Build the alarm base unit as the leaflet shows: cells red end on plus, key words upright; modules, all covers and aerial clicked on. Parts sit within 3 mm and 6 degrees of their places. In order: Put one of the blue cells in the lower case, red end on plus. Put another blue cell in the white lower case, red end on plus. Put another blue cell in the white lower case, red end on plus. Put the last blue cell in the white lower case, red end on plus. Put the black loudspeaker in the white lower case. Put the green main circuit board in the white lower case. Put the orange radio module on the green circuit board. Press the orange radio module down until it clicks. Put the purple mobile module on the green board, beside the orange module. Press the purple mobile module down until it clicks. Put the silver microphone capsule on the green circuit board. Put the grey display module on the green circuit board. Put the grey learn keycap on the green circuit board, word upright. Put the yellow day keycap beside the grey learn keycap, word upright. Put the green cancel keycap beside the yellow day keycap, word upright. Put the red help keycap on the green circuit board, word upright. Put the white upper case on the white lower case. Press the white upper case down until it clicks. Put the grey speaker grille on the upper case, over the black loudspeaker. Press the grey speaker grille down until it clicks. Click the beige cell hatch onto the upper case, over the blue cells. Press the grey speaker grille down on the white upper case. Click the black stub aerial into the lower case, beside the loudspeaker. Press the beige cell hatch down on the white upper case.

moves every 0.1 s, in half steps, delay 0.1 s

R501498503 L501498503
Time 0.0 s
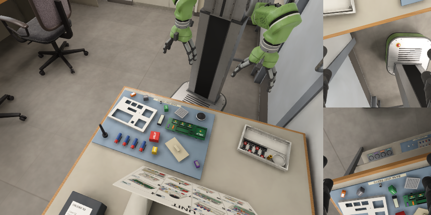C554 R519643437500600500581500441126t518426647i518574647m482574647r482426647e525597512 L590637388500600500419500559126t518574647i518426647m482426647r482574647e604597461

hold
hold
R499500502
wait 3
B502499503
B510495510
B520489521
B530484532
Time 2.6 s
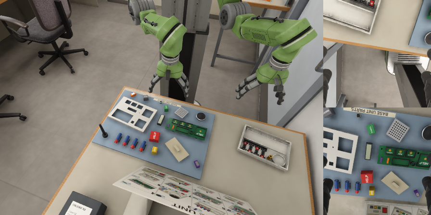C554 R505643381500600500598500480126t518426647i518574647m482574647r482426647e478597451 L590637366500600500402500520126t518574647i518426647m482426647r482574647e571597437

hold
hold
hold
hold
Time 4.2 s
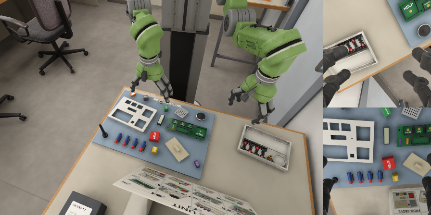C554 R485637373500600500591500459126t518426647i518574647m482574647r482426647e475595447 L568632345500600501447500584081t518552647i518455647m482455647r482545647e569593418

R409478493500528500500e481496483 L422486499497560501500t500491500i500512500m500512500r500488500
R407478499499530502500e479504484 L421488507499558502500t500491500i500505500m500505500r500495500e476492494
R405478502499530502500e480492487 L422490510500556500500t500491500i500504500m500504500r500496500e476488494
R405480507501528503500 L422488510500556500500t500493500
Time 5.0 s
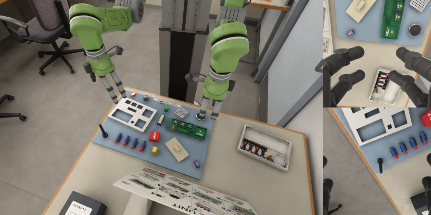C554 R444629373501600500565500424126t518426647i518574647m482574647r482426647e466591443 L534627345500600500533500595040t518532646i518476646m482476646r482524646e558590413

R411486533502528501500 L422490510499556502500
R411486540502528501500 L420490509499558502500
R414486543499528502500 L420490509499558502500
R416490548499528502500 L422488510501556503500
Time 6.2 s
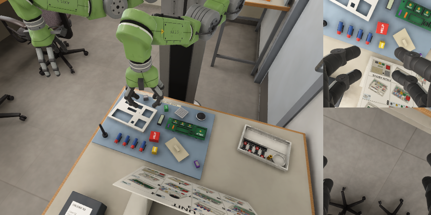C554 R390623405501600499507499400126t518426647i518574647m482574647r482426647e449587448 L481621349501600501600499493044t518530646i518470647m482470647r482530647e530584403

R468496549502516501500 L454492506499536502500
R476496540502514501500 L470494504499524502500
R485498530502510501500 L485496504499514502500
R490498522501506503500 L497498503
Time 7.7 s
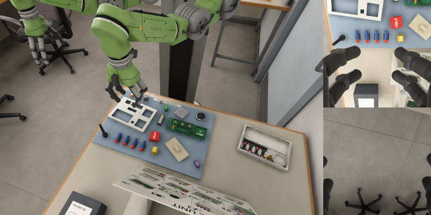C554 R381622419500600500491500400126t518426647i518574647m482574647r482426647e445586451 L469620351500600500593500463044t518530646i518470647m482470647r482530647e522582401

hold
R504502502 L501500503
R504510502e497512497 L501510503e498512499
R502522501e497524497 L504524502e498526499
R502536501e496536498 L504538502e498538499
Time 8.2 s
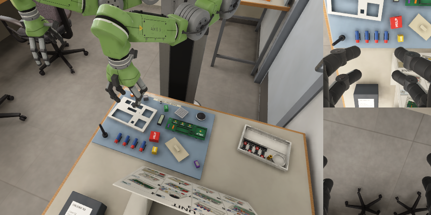C554 R381624419500600500491500400126t518426647i518574647m482574647r482426647e445588452 L469621351500600500593500463044t518530646i518470647m482470647r482530647e522583401

R504546502e498548499 L504548502e498546499
R504550502e498552499 L504550502e498548499
R502546501e496548498 L504546502e498546499
R501544503e496546498 L501544503e498544499
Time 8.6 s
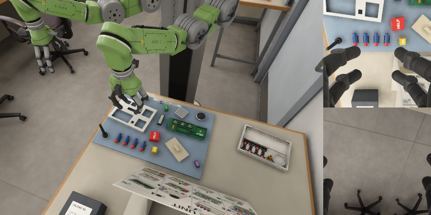C554 R381634419500600500491500400126t518426647i518574647m482574647r482426647e446597452 L469631351500600500593500463044t518530646i518470647m482470647r482530647e523592401

R503542503e498544499 L503542503e498544499
R504542502e498544499 L503542503e498544499
R504540502e497542497 L504540502e498542499
R504540502e496542498 L504540502e498542499
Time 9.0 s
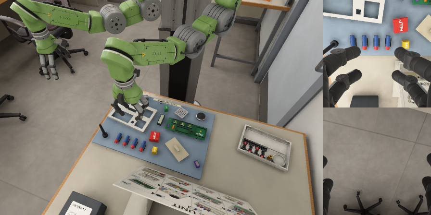C554 R381644419500600500491500400126t518426647i518574647m482574647r482426647e445607452 L469641351500600500593500463044t518530646i518470647m482470647r482530647e523602401

R502538501e496542498 L502538501e498540499
R502540501e496544498 L502542501e498542499
R504540502e496542498 L502540501e498542499
R503534503e498536499 L503532503e498536499
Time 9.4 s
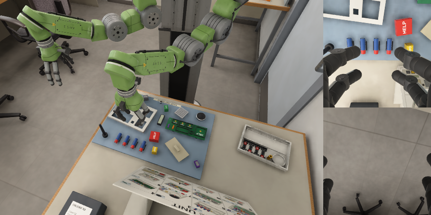C554 R381653419500600500491500400126t518426647i518574647m482574647r482426647e445616451 L469650351500600500593500463044t518530646i518470647m482470647r482530647e523611401

R503520503e496524498 L503518503e497526497
Le498512499
L504500502
R502498501e497500497 Le499500497
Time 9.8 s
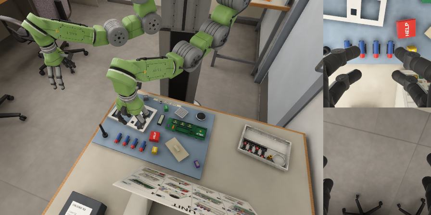C554 R381658419500600500491500400126t518426647i518574647m482574647r482426647e445622452 L469655351500600500593500463044t518530646i518470647m482470647r482530647e522617401

hold
hold
L499512497492500503500t500497500i500503500m500503500r500497500
L497528492484500506500t500491500i500509500m500509500r500491500e506540516
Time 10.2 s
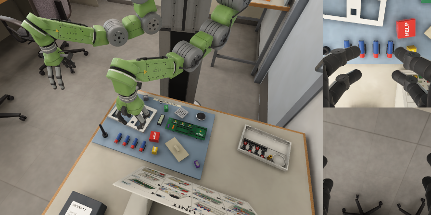C554 R381658419500600500491500400126t518426647i518574647m482574647r482426647e445622451 L469655350500600500593500463044t518530646i518470647m482470647r482530647e522617401

L493556482468498512500t500488500i500512500m500512500r500488500
L490578474457498518500t500492498i500512497m500512497r500488497
L490584474455500518500t500499500i500501500m500501500r500499500
L491576476459500515500t500499500i500503500m500503500r500497500
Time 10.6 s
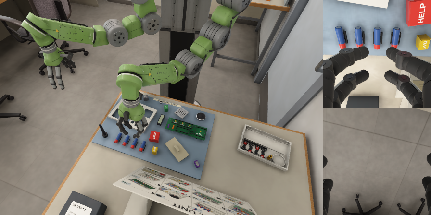C554 R381658419500600500491500400126t518426647i518574647m482574647r482426647e445622451 L466669345490597476593500464020t518518645i518483645m482482645r482517645e526632407

L494554484469500511500t500487495i500518493m500518493r500482493
L499530493483500508500t500499501i500501501m500501501r500499501
L501512498t500497500i500505499m500505499r500495499
L502504501497500501500t500506503i500491504m500491504r500509504
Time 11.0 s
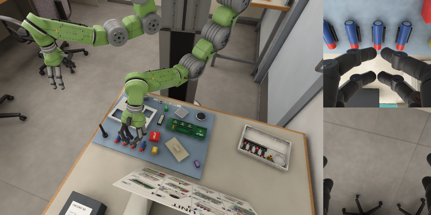C554 R381658419500600500491500400126t518426647i518574647m482574647r482426647e445622451 L465679341484590460593500464009t518514645i518489644m482489644r482511644e532643414

hold
hold
hold
Li500499500m500499500r500501500
hold
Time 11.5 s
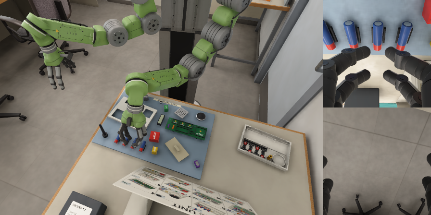C554 R381658419500600500491500400126t518426647i518574647m482574647r482426647e445622451 L465679341484590459593500464019t518518647i518483647m482483647r482517647e532643414

L502500501
hold
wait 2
L502504501
L502514501
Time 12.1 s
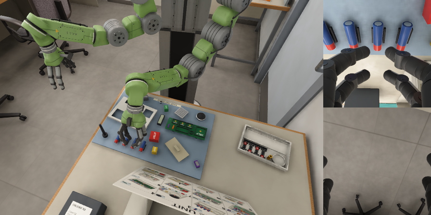C554 R381658419500600500491500400126t518426647i518574647m482574647r482426647e445622451 L465679341484590459593500464019t518518647i518483647m482483647r482517647e532643414

L502524501
L502528501t500498500i500502500m500502500r500498500
L502524501t500496499i500505498m500505498r500495498
L502516501t500498500i500502500m500502500r500498500
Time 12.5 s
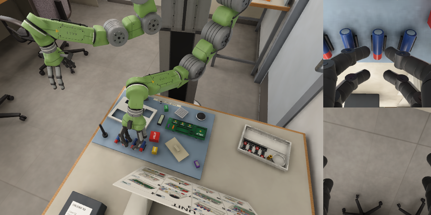C554 R381658419500600500491500400126t518426647i518574647m482574647r482426647e445622451 L464685341485590459593500464017t518516647i518483647m482483647r482517647e532644415

L504508502
hold
hold
Lt500498500i500503500m500503500r500497500
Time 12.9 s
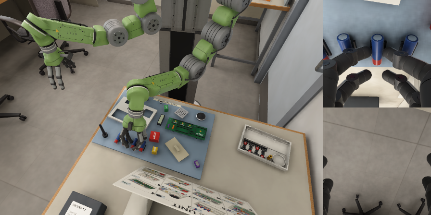C554 R381658419500600500491500400126t518426647i518574647m482574647r482426647e445622451 L465686341484590459593500464014t518515646i518485647m482485647r482515647e533645415

Lt500495500i500505500m500505500r500495500
Li500505500m500505500r500495500
Lt500500499i500500499m500505500r500495500
Lt500501499i500500499m500505500r500495500
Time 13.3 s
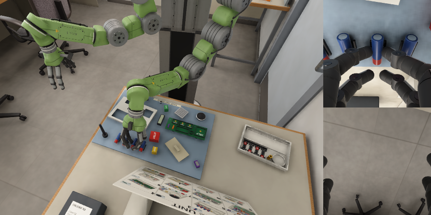C554 R381658419500600500491500400126t518426647i518574647m482574647r482426647e445622451 L465686341484590459593500464010t518513647i518486647m482489647r482511647e533645415

Lm500505500r500495500
Lt500499500i500503499m500502499r500498499
Lt500495499i500508498m500506497r500494497
L501498503i500507498m500505497r500495497
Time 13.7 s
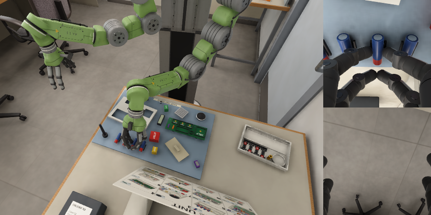C554 R381658419500600500491500400126t518426647i518574647m482574647r482426647e445622451 L465686341484590459593500464011t518514646i518487646m482493647r482507647e533645415

hold
Lt500495498i500506498
Lm500505498r500495498
Li500507498
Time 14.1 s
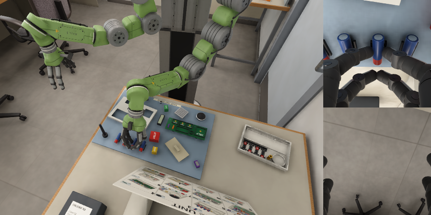C554 R381658419500600500491500400126t518426647i518574647m482574647r482426647e445622451 L465686341484590459593500464009t518513646i518488646m482494646r482506646e533645415

L502498501
L502490501t500495498i500507497m500506497r500494497
L502482501t500494498
L506468501i500508497
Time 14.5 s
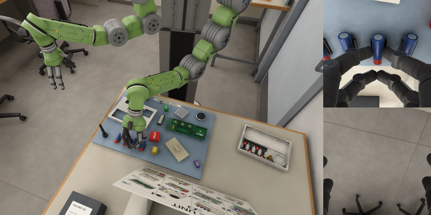C554 R381658419500600500491500400126t518426647i518574647m482574647r482426647e445622451 L464685341484590459593500464009t518513646i518488647m482494646r482506646e533645415

L516458498
L538458493
L561466485i500509497m500507498r500493498
L586478478500502500500t500493498i500510496m500508497r500492497
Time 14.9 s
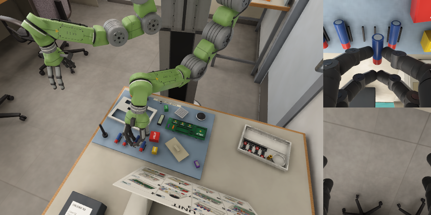C554 R380658419500600500491500400126t518426647i518574647m482574647r482426647e445622451 L470677340484590459593500464009t518513646i518488647m482494646r482506646e534644415

L606490472500504500500t500492497i500511495m500509496r500491496
L618496470500504500500i500513495m500511495r500489495
L619498471t500491496i500513494r500489494
L619500471501504498500
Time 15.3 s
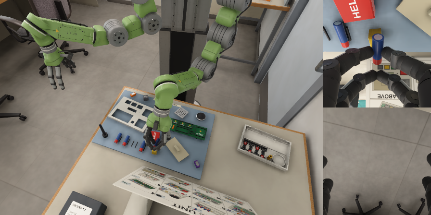C554 R381658419500600500491500400126t518426647i518574647m482574647r482426647e445622451 L493675334482590459592501461008t518512647i518488646m482494646r482506646e545648416

L618500470
L618498470500502500500
L619500473500504500500
L619498477
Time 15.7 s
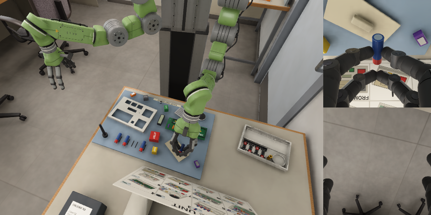C554 R381658419500600500491500400126t518426647i518574647m482574647r482426647e445622451 L518675327481590460591501459008t518512646i518488646m482494646r482505645e556650417

L620498485499502497500
L621498494499504497500
L622500501500504500500
L622498505500502500500
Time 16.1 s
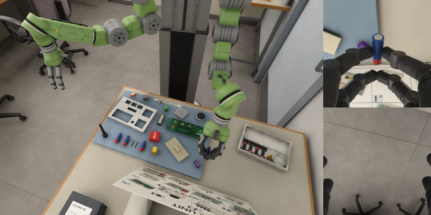C554 R381658419500600500491500400126t518426647i518574647m482574647r482426647e445622451 L544675324480590460590500456008t518512646i518488646m482494646r482505645e565651418

L623500508501502498500
L622500510501504498500
L620500509
L620498509500502500500e537500490
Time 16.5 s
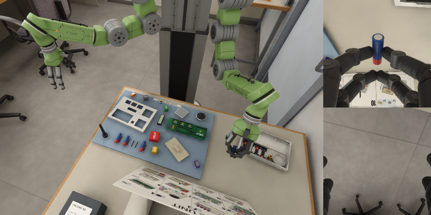C554 R381658419500600500491500400126t518426647i518574647m482574647r482426647e445622451 L571675325479590461588500453008t518512646i518488646m482494646r482506645e573651419

L619498508500502500500e539498486
L612504509499504497500e538494488
L597510507e533492490
L569516506e525498493
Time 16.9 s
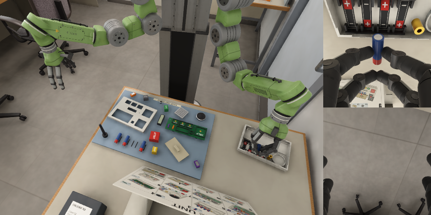C554 R381658419500600500491500400126t518426647i518574647m482574647r482426647e445622451 L595676327478590461587500451008t518512646i518488646m482494646r482505645e581651417

L544518504500500500500e514502497
L520518504
L506514502
L501508503501500498500
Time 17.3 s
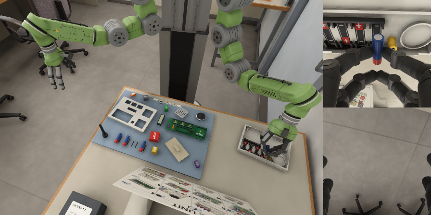C554 R381658419500600500491500400126t518426647i518574647m482574647r482426647e445622451 L604680327478590462587501451008t518512646i518488646m482494646r482506645e585650416

hold
hold
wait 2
L497498501
hold
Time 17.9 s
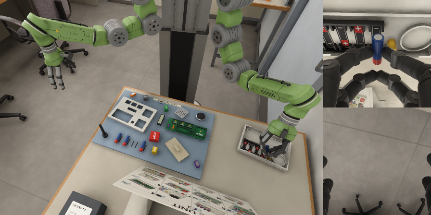C554 R381658419500600500491500400126t518426647i518574647m482574647r482426647e445622451 L604681327478590462587500451008t518512646i518488646m482494646r482506645e585651416

hold
hold
L499504502
L499510502497498501500
L499514502
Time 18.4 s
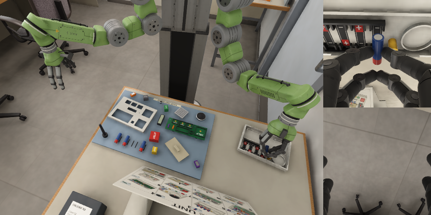C554 R381658419500600500491500400126t518426647i518574647m482574647r482426647e445622451 L603681327478590462587500451008t518512646i518488646m482494646r482506645e584651416

L501512503497498501500
L499510502
L501508503
L500504504
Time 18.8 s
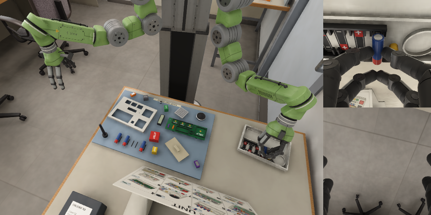C554 R381658419500600500491500400126t518426647i518574647m482574647r482426647e445622451 L603684327478589460588500452008t518512646i518488646m482494646r482506645e584652418

L502504505
L503504503
L501504503
L499504502
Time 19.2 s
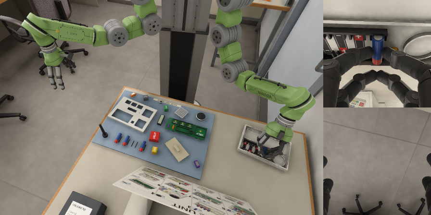C554 R381658419500600500491500400126t518426647i518574647m482574647r482426647e445622451 L603685328478589460588500452008t518512646i518488646m482494646r482506645e584653418

L499504502t500493497i500509496m500509496r500492496
Lt500498499i500503499m500503499r500497499
L500502500t500501500i500499500m500499500r500501500
L500498500t500501500i500499500r500501500
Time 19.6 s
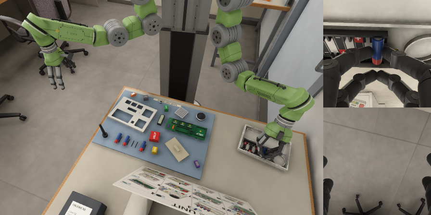C554 R381658419500600500491500400126t518426647i518574647m482574647r482426647e445622451 L603686328478589460588500452009t518512647i518488646m482494646r482506646e583653419

L501492503t500502500i500498500m500498500r500502500
Lt500502500i500498500m500498500r500502500
Lt500506500i500495500m500491500r500508500
Lt500504500i500496500m500490500r500509500
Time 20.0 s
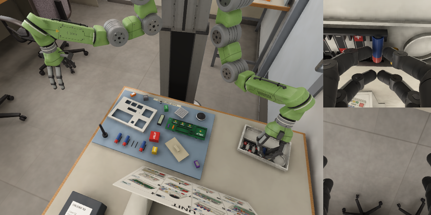C554 R381658419500600500491500400126t518426647i518574647m482574647r482426647e445622451 L603685328478589460588500452013t518515647i518486647m482492646r482508646e583653418

Lt500502500r500508501
L500496500
L500488500
L499476502
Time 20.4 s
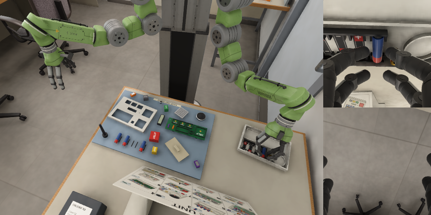C554 R381658419500600500491500400126t518426647i518574647m482574647r482426647e445622451 L603685328478589460588500452020t518518647i518482647m482483646r482517646e583653418

L501458503t500501500r500501500
L501446503
L502452501
L500468500
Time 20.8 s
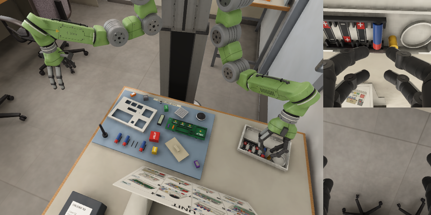C554 R381658419500600500491500400126t518426647i518574647m482574647r482426647e445622451 L603677328478589460588500452021t518519647i518482647m482482646r482518647e584650417

L500484500
L501494503
L501498503
hold
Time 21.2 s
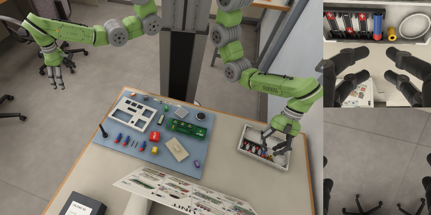C554 R381658419500600500491500400126t518426647i518574647m482574647r482426647e445622451 L603673328478589460588500452021t518519647i518482647m482482646r482518647e585649415

Lm500499501
Lt500508503i500492503m500492503r500508503
Lt500524505i500474505m500474505r500526505
Lt500542503i500456502m500457502r500544502
Lt500541498i500454497m500454497r500546497
Lt500530495m500468495
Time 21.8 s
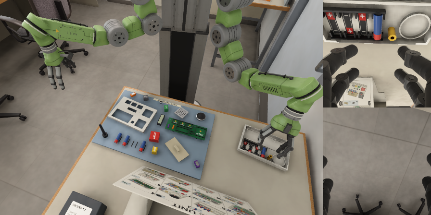C554 R381658419500600500491500400126t518426647i518574647m482574647r482426647e445622451 L603673328478589460588500452070t518543652i518458652m482458652r482542652e585649415

Lt500515496
hold
Li500498499r500502499
hold
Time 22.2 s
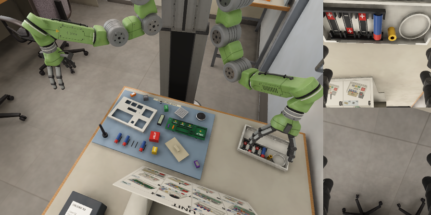C554 R381658419500600500491500400126t518426647i518574647m482574647r482426647e445622451 L603673328478589460588500452126t518573647i518427647m482427647r482573647e585649415

L497500503t500490500i500504500m500505500r500496500
L490500502501500498500t500488500i500510500m500510500r500490500
L477500503503498499500t500489500i500511500m500511500r500489500
L461500505503498497500t500493499i500510499m500511499r500490499
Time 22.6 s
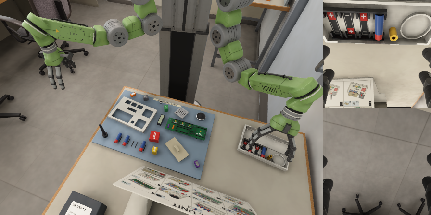C554 R381658419500600500491500400126t518426647i518574647m482574647r482426647e445622451 L602673328479589460588500452117t518565647i518432647m482432647r482569647e584649416

L447500507504498495500t500495499i500510499m500511499r500490499
L436502507504498495500t500496500i500511500m500511500r500489500
L431502507506498496500t500495500i500512500m500512500r500488500
L429504508506498496500t500493500i500512498m500513497r500488498
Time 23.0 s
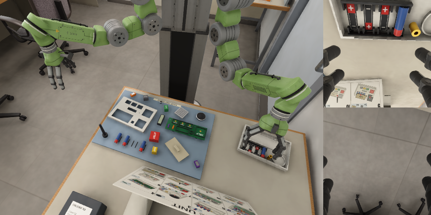C554 R381658419500600500491500400126t518426647i518574647m482574647r482426647e445622451 L591674329482591463589498454096t518557647i518445646m482446646r482555646e579650418

L429504508506498496500t500492500i500512494m500512493r500488494
L431504507506498496500t500492500i500513488m500513487r500487488
L431504509506498496500t500492498i500512486m500512487r500488486
L431504509506498496500t500491494i500511490m500510491r500489490
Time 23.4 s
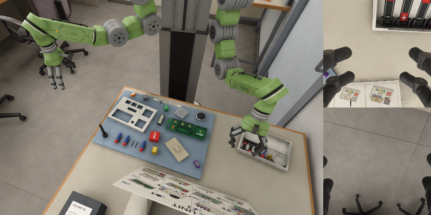C554 R381658419500600500491500400126t518426647i518574647m482574647r482426647e445622451 L576675330486593467589497455070t518548647i518462640m482463639r482538640e574650420

L430502506506498496500t500491490i500510495m500510496r500490495
L430504506506498496500t500490487i500509499m500510499r500491499
L429504508505498498500t500489490i500512500m500511500r500488500
L431504509505498498500t500491494i500505500m500505500r500495500
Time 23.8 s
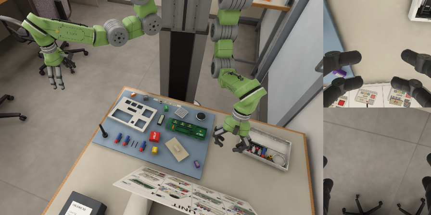C554 R381658419500600500491500400126t518426647i518574647m482574647r482426647e445622451 L560676332490595471590496457044t518535636i518475631m482476631r482525631e569650420

L431502507506498496500t500493498i500505500m500505500r500495500
L431502507506498496500t500493500i500503500r500497500
L431504509506498496500t500494500
L431504507506498496500t500495500
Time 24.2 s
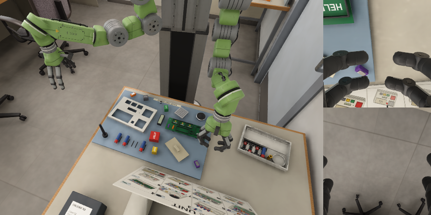C554 R381658419500600500491500400126t518426647i518574647m482574647r482426647e445622451 L545677334494597475591495458026t518525631i518482631m482483631r482518631e564648418

L431502507506498496500t500495500
L431502507506498496500t500499499i500501499r500499499
L429502508505498498500t500498498i500504498m500504498r500496498
L429504508505498498500t500499500i500501500m500501500r500499500
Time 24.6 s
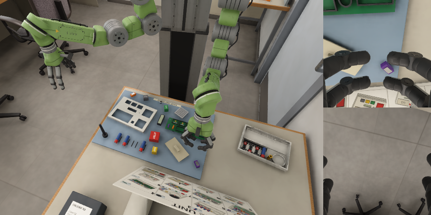C554 R381658419500600500491500400126t518426647i518574647m482574647r482426647e445622451 L530678335498598479591493460019t518519631i518484631m482484631r482516631e557645415

L431504507506498496500t500497500i500503499m500503499r500497499
L431502507506498496500t500498501i500498501m500498501r500502501
L431502507505498498500
L433502508507498499500
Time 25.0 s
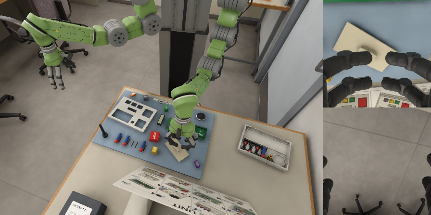C554 R381658419500600500491500400126t518426647i518574647m482574647r482426647e445622451 L514679336502599484592492461014t518516630i518486630m482486630r482514630e549641410

L433502508508498497500
L431502509506498496500
L431504509505498498500
L431502507505498498500
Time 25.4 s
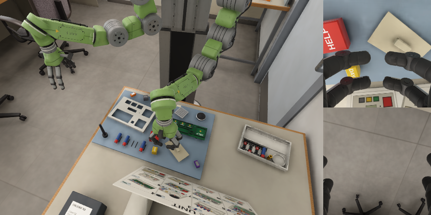C554 R381658419500600500491500400126t518426647i518574647m482574647r482426647e445622451 L499680338506599489592491462016t518516631i518484630m482484631r482516630e540636405

L433502508505498498500
L433504508505498498500
L438506508505498498500
L450508504503498499500
